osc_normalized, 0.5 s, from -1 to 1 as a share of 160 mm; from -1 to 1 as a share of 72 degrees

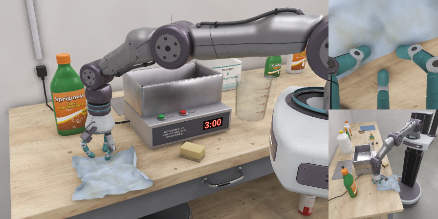R 576 -56 14, 5 -1 -100, 93 -36 5, 35, tips 0 -24 123, 21 12 123, -21 12 123. Camera 165 571 461, 31 -86 -40, -94 -34 -1

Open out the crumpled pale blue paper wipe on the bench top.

[-0.081, 0.011, -0.010, -0.001, 0.052, 0.000, 0.35, 0.000, -0.006, 0.003, 0.000, 0.000, 0.000, 0.000, 0.000, 0.000]
